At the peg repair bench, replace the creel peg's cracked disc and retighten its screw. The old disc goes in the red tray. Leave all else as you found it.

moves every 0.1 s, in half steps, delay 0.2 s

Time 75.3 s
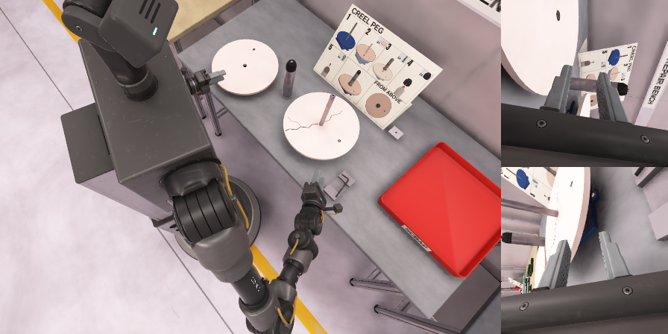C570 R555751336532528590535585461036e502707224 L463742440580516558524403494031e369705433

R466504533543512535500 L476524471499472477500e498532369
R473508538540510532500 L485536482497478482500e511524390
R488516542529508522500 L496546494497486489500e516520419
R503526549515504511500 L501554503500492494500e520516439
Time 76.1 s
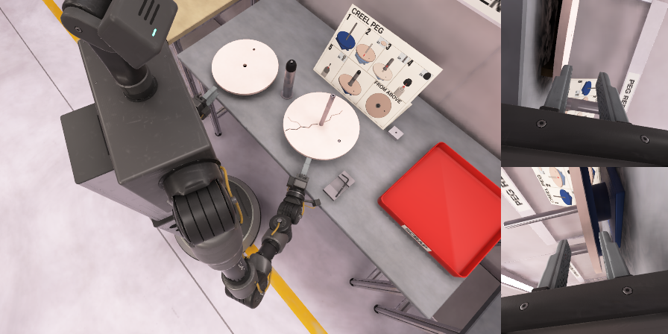C570 R549755353537500593500600500036e492722244 L456756433562499579500400499031e372716393

R512500529 L502514501e503502490
R508498521500500500464 L502506501498500499500
L500500500
hold
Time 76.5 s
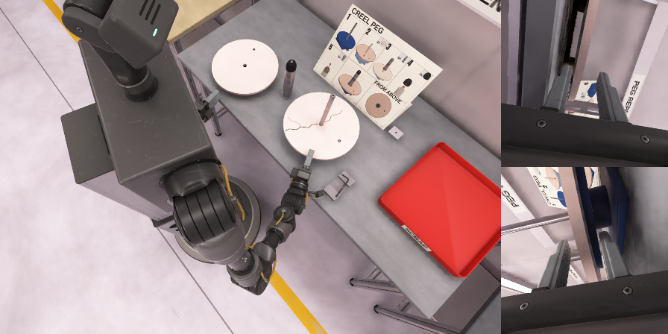C570 R552756360537500593500600500036e494723250 L457762434562500579500400500031e374717390

hold
hold
hold
hold
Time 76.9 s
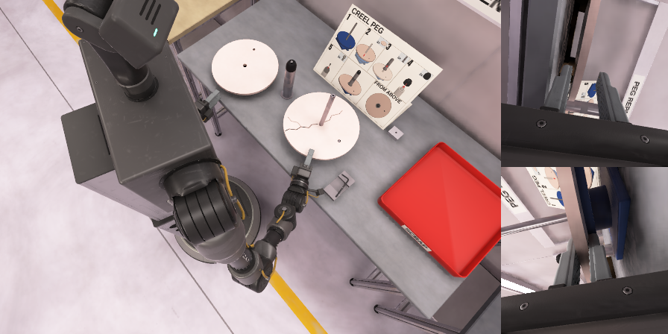C570 R552756361537500593500600500012e494723250 L457762434562500579500400500031e374717390

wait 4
R499496497
hold
L500500500
hold
R500498500
R500494500503500499500
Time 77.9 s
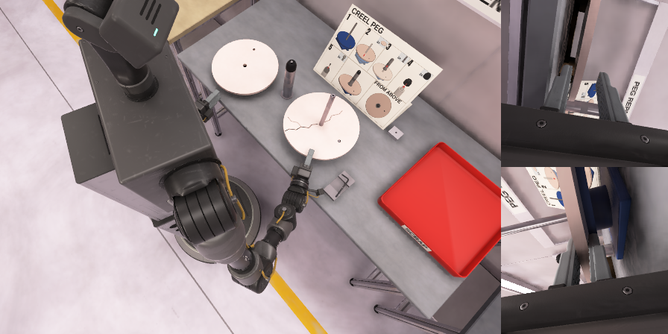C570 R552756361537500593500600500012e494723250 L457762434562500579500400500031e374717390

R500486500
R500468500507500498500
R500450500510500495500
R498426499
R498410499509500497500
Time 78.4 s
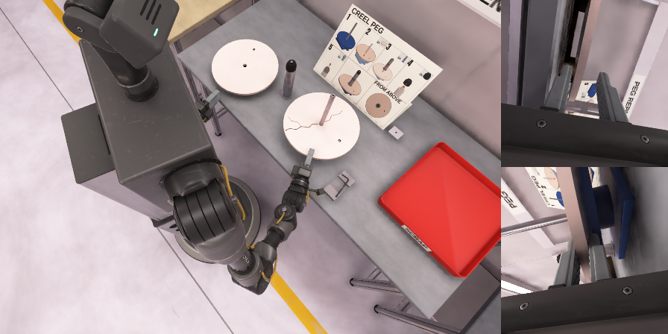C570 R552752361537501593500600499013e494723248 L457762434562500579500400500031e374717390

R499402497
R499376497e510486476
R491496495501500498500e499500502
hold
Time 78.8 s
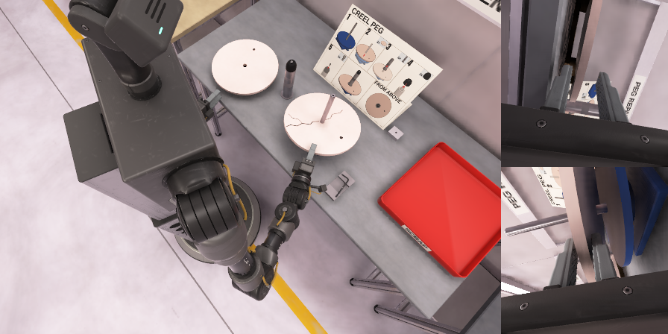C570 R553743361537506593497600495038e495721243 L458762435561501579500400500031e373717390

hold
hold
hold
R499480502
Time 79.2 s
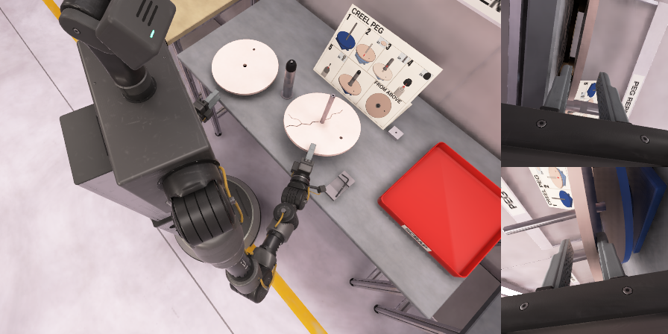C570 R551746360538508592497600493016e493721244 L457762434562500579500400500031e373717390

L492500498
R499484504
R499486504
R499488504
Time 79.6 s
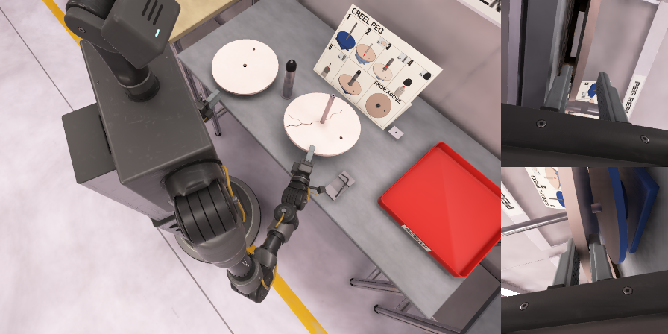C570 R551746360537508592497600492013e494721244 L457762434562500579500400500031e374717390

R499490502
R499492502
R499494502
R497496501
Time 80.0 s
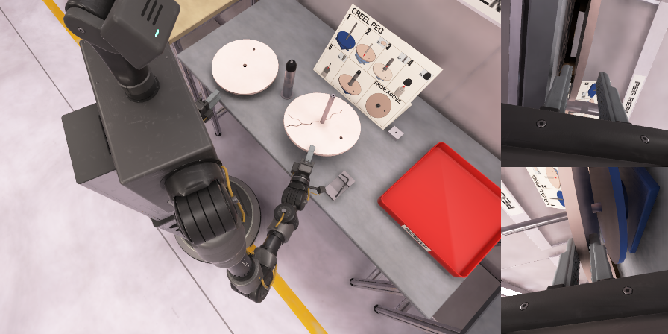C570 R551746360537508592497600493013e494721244 L457762434562500579500400500031e374717390

hold
R497498501
R497500501509500499500
R497502501511500497500
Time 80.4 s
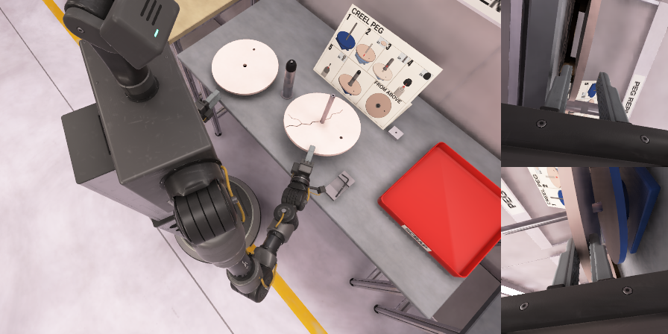C570 R551746360537507593498600494014e494722244 L457762434562500579500400500031e374717390

R498506499513500498500
R498510499514500496500
R498512499512500495500
R498510499512500495500 L500498500
